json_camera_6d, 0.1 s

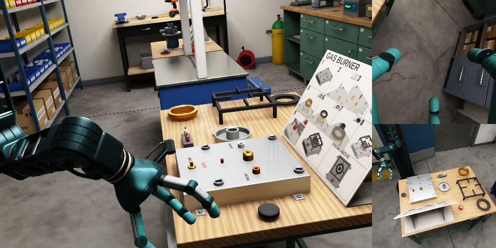R 5 181 639, 74 68 2, -1 4 -100, 110, tips 0 -64 153, 54 31 152, -54 31 152. Base. Camera 523, -11 -92 -37
{"arm": {"position": [0.005, 0.181, 0.639], "rotation": [0.676, -0.736, -0.034, -0.008, 0.038, -0.999], "gripper": 0.110, "thumb": [0.000, -0.064, 0.153], "index": [0.054, 0.031, 0.152], "middle": [-0.054, 0.031, 0.152]}, "base": [0.000, 0.000, 0.000]}

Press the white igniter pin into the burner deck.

{"arm": {"position": [0.006, 0.181, 0.640], "rotation": [0.676, -0.736, -0.034, -0.008, 0.038, -0.999], "gripper": 0.110, "thumb": [0.000, -0.063, 0.153], "index": [0.055, 0.031, 0.152], "middle": [-0.055, 0.031, 0.152]}, "base": [0.000, 0.000, 0.049]}
